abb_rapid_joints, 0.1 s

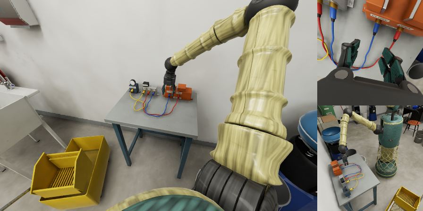R joints 156 45 -8 101 -53 -47 58, 669 -620 126, 10 -6 -99, -79 -61 -4, 63. Torso joints 619. Base. Head -40 39. Camera 116 -57 628, 60 -50 -63, -64 -77 0
MoveAbsJ [155.8,45.5,-8.3,100.9,-52.5,-47.1,58.4], vmax, fine, tool0;
g_MoveTo 62.9;
Set_torso [618.5];
Set_base [0.0,0.0,0.0];
Set_head [-39.9,39.0];

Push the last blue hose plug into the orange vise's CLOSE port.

MoveAbsJ [162.6,40.9,-12.9,109.6,-56.6,-39.9,65.2], vmax, fine, tool0;
g_MoveTo 83.8;
